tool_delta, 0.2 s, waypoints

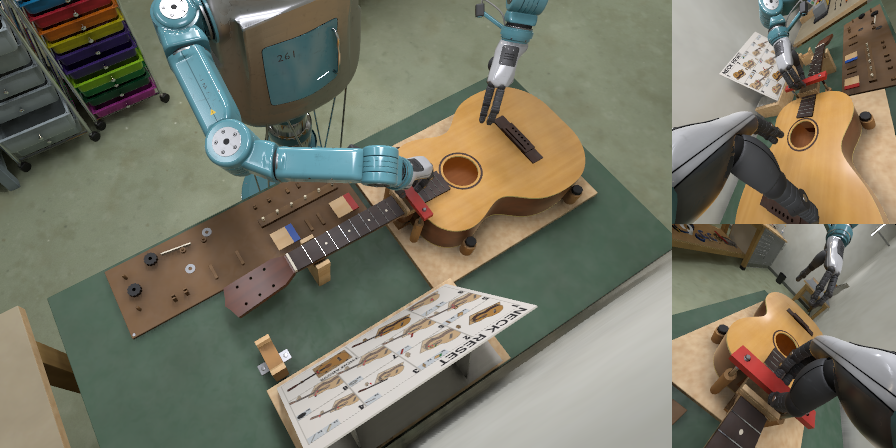R 165 923 548, 2 100 0, 85 -2 53, 19, tips 14 30 124, 24 64 125, 6 64 125. L 352 860 752, 0 100 0, 23 0 97, 96, tips 15 12 123, 21 -106 124, 4 -106 125. Base. Camera 1089, 0 89 45, 100 0 0

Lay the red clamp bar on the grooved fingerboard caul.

R500500515500500500485t501515496i499493498m500493497 L500500500 B500500500
